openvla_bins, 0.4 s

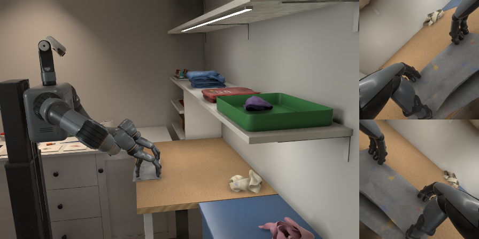R -158 269 1630, 5 97 22, 99 -8 13, 81, tips 17 -3 124, 28 95 125, 6 95 125, -17 96 121. L -175 226 1822, 5 97 23, -100 5 1, 80, tips 17 1 123, 28 -95 125, 6 -95 125, -17 -96 121. Base. Camera 1463, -4 -97 -22

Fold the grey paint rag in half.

127 129 128 128 127 133 255 128 126 128 128 132 128 128 131 128 127 130 128 128 129 128 128 127 133 255 128 132 127 129 122 126 128 126 128 127 126 128 128 128 128
